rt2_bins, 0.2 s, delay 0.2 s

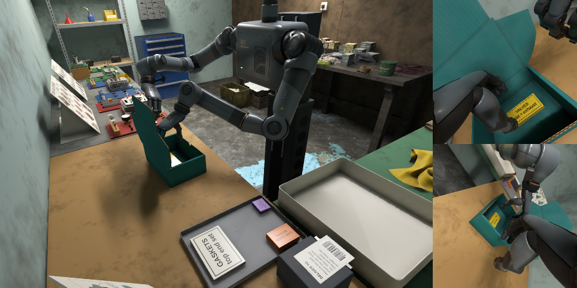R 546 -191 166, 34 2 -94, -6 100 0, 42, tips 17 17 124, 26 76 125, 6 76 125, -15 76 121. L 539 0 110, 1 0 -100, -100 -5 -1, 63, tips 16 -7 123, 27 -86 125, 6 -87 125, -16 -87 121. Base. Camera 797 857 597, -42 -76 -50, -86 50 -5

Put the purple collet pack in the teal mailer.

0 128 128 128 128 128 128 144 128 128 128 128 128 128 128 128 128 128 128 128 117 163 129 126 127 106 64 128 130 128 129 126 128 128 126 128 127 126 128 128 128 128
